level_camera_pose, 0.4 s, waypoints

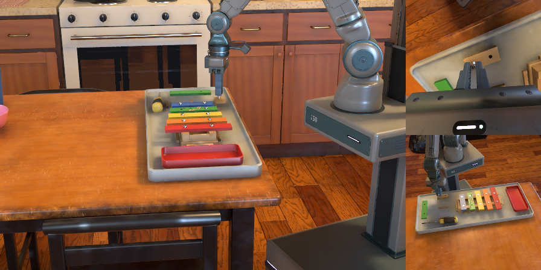R 48 569 1872, 0 100 0, -20 0 -98, 10. Camera 630, 0 36 93, 100 1 0
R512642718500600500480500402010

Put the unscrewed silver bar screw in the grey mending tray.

R512644718500600500480500402000
